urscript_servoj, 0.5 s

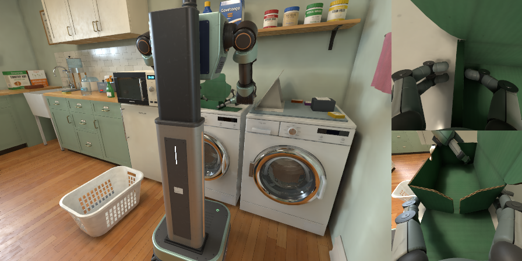R joints 26 1 62 67 -78 1, 598 -37 882, 20 89 -41, 98 -20 3, 126, tips 0 -79 143, 12 78 144, -12 78 144. L joints 20 -6 81 4 -55 76, 689 158 872, 70 -15 -69, -21 -98 0, 26, tips 0 22 129, 12 -21 131, -12 -21 130. Torso joints 745. Base. Camera -799 -339 1195, 88 34 -35, 35 -94 -3
servoj([0.4472, 0.0152, 1.0890, 1.1637, -1.3635, 0.0226]) # right
rq_move(0) # right
set_thumb([0.000, -0.079, 0.143]) # right
set_index([0.012, 0.078, 0.144]) # right
set_middle([-0.012, 0.078, 0.144]) # right
servoj([0.3485, -0.1082, 1.4084, 0.0675, -0.9675, 1.3337]) # left
rq_move(202) # left
set_thumb([0.000, 0.022, 0.129]) # left
set_index([0.012, -0.021, 0.131]) # left
set_middle([-0.012, -0.021, 0.130]) # left
set_torso([0.745])
set_base([0.000, 0.000, 0.0000])

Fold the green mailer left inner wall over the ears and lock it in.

servoj([0.4448, 0.0151, 1.0950, 1.1630, -1.3651, 0.0245]) # right
set_index([0.012, 0.077, 0.145]) # right
servoj([0.3733, -0.0970, 1.4105, 0.0987, -1.0656, 1.3251]) # left
rq_move(197) # left
set_thumb([0.000, 0.023, 0.129]) # left
set_index([0.012, -0.022, 0.131]) # left
set_middle([-0.012, -0.022, 0.130]) # left
set_base([0.000, 0.000, 0.0002])
